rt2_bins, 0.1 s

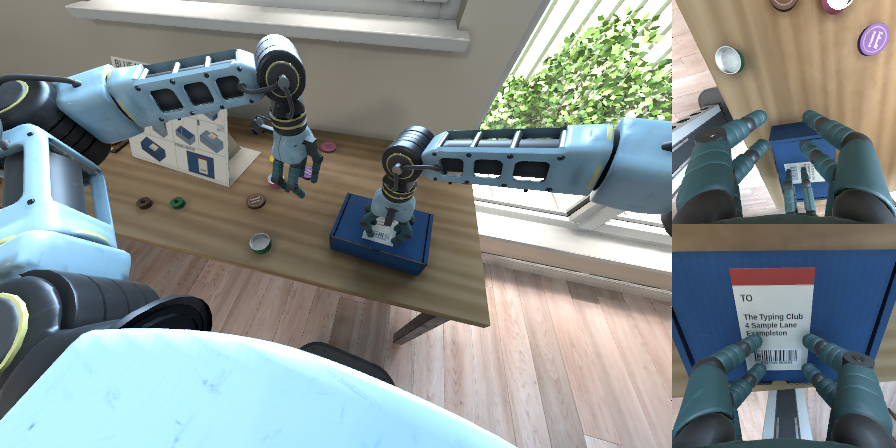R 435 17 85, 1 0 -100, 2 -100 0, 41, tips 19 -30 132, 19 27 132, -19 28 131, -19 -29 132. L 431 224 177, 0 -1 -100, 99 -16 0, 36, tips 19 27 131, 19 -26 132, -19 -25 131, -19 25 131. Base. Head 20 55. Camera 120 26 535, 53 20 -82, 35 -94 0

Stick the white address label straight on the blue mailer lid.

0 128 122 138 128 128 123 80 128 129 128 128 127 128 128 129 128 128 128 128 128 128 129 128 128 128 118 128 128 128 128 128 128 128 128 128 128 128 128 128 128 128 128 128
